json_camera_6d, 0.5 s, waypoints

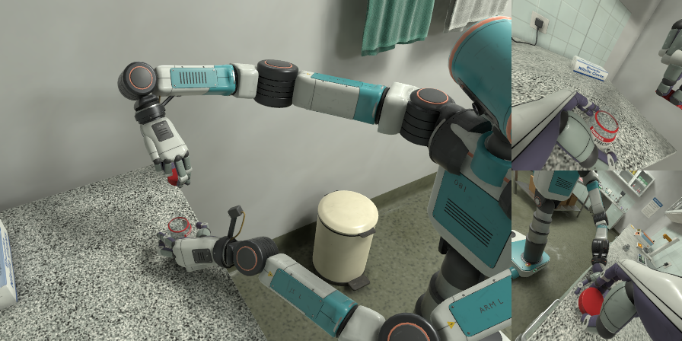R -173 11 1002, 1 76 65, 58 53 -62, 41, tips 15 15 122, 24 71 123, 6 71 123, -8 29 65, -16 31 56. L -171 143 1029, -39 -22 89, 90 -29 32, 76, tips 15 -2 122, 24 -93 122, 6 -94 123, -9 -32 78, -18 -32 70. Camera 1717, -1 -76 -65
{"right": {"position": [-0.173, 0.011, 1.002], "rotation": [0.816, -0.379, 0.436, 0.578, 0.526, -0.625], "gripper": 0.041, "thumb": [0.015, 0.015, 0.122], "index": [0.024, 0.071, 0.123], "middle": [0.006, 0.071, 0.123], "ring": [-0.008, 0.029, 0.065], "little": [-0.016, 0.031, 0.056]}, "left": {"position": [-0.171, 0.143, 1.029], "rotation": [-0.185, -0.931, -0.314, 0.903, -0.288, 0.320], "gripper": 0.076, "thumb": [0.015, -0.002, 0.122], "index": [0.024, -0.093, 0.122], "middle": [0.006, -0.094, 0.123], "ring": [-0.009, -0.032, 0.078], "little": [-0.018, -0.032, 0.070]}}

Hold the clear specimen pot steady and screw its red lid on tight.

{"right": {"position": [-0.173, 0.011, 1.001], "rotation": [0.817, -0.378, 0.435, 0.576, 0.526, -0.625], "gripper": 0.026, "thumb": [0.016, 0.029, 0.120], "index": [0.023, 0.063, 0.122], "middle": [0.006, 0.065, 0.121], "ring": [-0.008, 0.029, 0.063], "little": [-0.016, 0.031, 0.057]}, "left": {"position": [-0.171, 0.142, 1.030], "rotation": [-0.186, -0.931, -0.315, 0.901, -0.289, 0.323], "gripper": 0.076, "thumb": [0.015, -0.002, 0.122], "index": [0.024, -0.092, 0.123], "middle": [0.006, -0.093, 0.123], "ring": [-0.009, -0.031, 0.078], "little": [-0.018, -0.032, 0.071]}}
